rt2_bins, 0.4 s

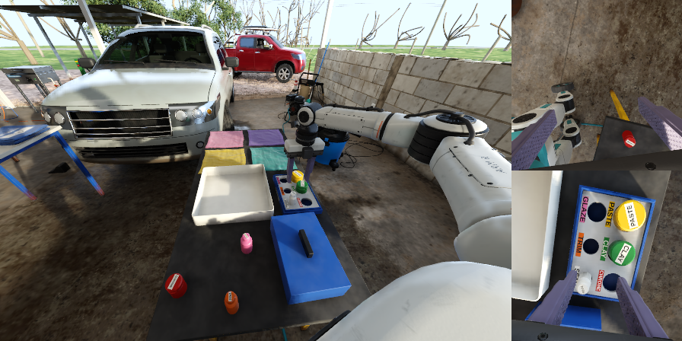R 527 -442 133, 0 0 -100, -36 -93 0, 62. L 320 320 338, 0 0 -100, 100 0 0, 128. Base. Head -29 37. Camera 146 -42 572, 70 -38 -61, -48 -88 0

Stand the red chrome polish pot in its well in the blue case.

0 114 189 128 129 128 137 131 128 128 128 128 128 128 0 128 128 128 128 128
